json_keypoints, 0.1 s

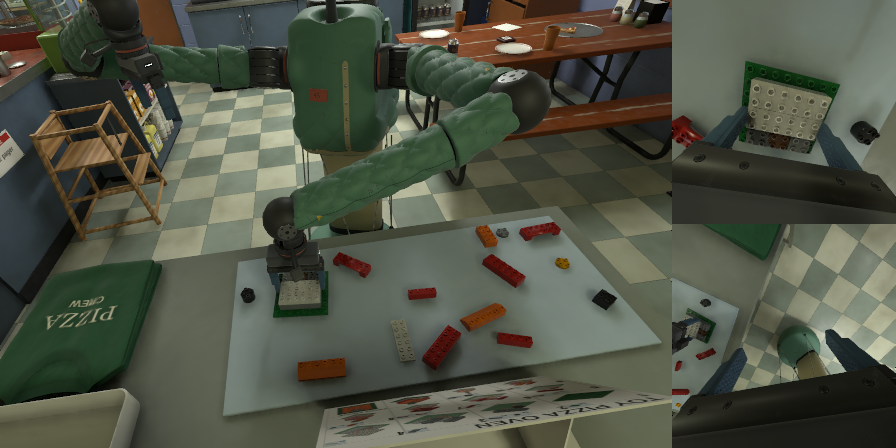R 576 -324 385, 0 0 -100, -52 -85 0, 110. L 787 37 48, 0 0 -100, 21 -98 0, 95. Base. Camera 1290 279 715, -72 -20 -66, -20 98 -8
{"right": {"points": [576.2, -324.5, 505.5, 610.4, -268.6, 385.8, 542.4, -379.4, 385.2]}, "left": {"points": [787.8, 37.3, 167.5, 799.2, -19.1, 47.6, 775.4, 93.1, 47.4]}, "base": [0.0, 0.0, 0.000]}

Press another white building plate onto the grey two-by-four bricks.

{"right": {"points": [576.4, -324.5, 505.2, 610.6, -268.5, 385.5, 542.6, -379.3, 384.9]}, "left": {"points": [788.4, 37.3, 167.1, 801.4, -26.4, 47.2, 774.4, 100.4, 47.0]}, "base": [0.1, 0.0, 0.000]}
